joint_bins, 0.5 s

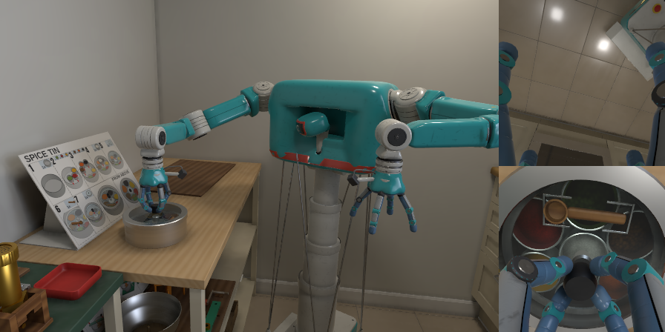R joints 61 36 -44 57 63 -94 35, 585 -296 94, -1 0 -100, 98 -19 -1, 25, tips 0 -20 123, 18 0 123, 0 19 123, -20 0 123. L joints 56 74 -58 123 -96 86 -30, 375 311 148, 0 0 -100, 0 -100 0, 126, tips 0 73 123, 73 0 123, 0 -73 123, -73 0 123. Torso joints 526. Base. Camera 1222 518 492, -78 -57 -26, -59 80 2

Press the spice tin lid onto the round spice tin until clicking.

132 131 131 133 130 120 130 116 128 114 129 143 128 129 128 143 129 114 128 129 128 128 128 128 128 128 128 255 128 128 128 128 128 128 128 128 128 128 128 128 128 128 128 128
